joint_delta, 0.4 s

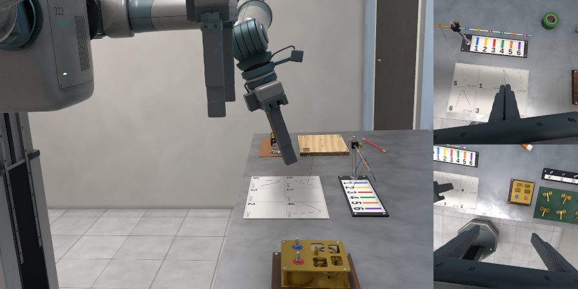R joints 98 60 -83 119 -80 100 -120, 508 -325 267, 0 0 -100, 0 -100 0, 128. L joints 90 6 -102 97 71 -79 -71, 610 -78 104, 31 0 -95, 23 -97 8, 1. Torso joints 760. Camera 601 -1036 376, -14 96 -24, 99 13 -6

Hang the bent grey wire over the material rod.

R500500500500500500500500 L529439425458289522495504
